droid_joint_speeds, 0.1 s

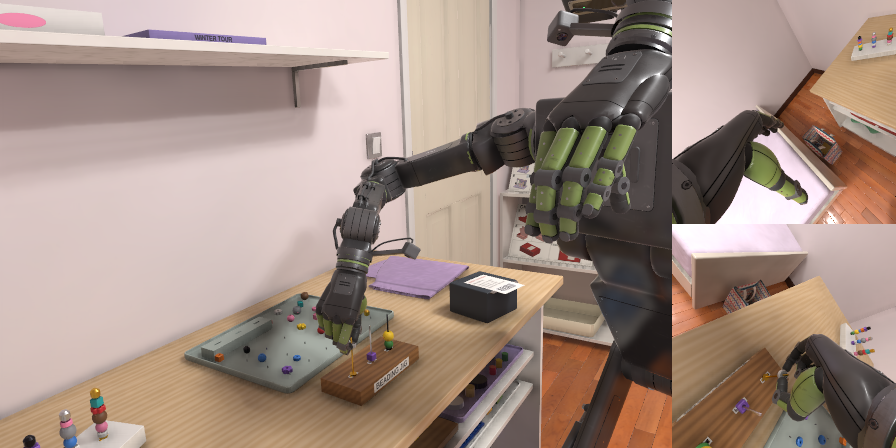R joints 57 59 -73 108 58 -55 14, 474 -238 83, -3 -16 -99, 80 59 -12, 3, tips 19 34 106, 18 59 108, 7 45 65, -10 42 58, -22 41 52. L joints 81 42 -41 105 60 -110 43, 509 228 403, 0 0 -100, -100 0 0, 96, tips 15 12 123, 21 -106 124, 4 -106 125, -13 -107 122, -28 -104 102. Torso joints 441. Base. Camera 934 502 511, -51 -83 -22, -84 53 -7

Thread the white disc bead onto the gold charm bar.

[0.00, 0.00, 0.00, 0.00, 0.00, 0.00, 0.00, 0.98, 0.001, -0.016, 0.025, 0.000, 0.010, 0.010, 0.000, 0.000, 0.000, 0.000, 0.000, 0.000, 0.000, 0.000, 0.000, 0.00, 0.00, 0.00, 0.00, 0.00, 0.00, 0.00, 0.00, 0.000, 0.000, 0.000, 0.000, 0.000, 0.000, 0.000, 0.000, 0.000, 0.000, 0.000, 0.000, 0.000, 0.000, 0.000, 0.000, 0.000, 0.000, 0.00]
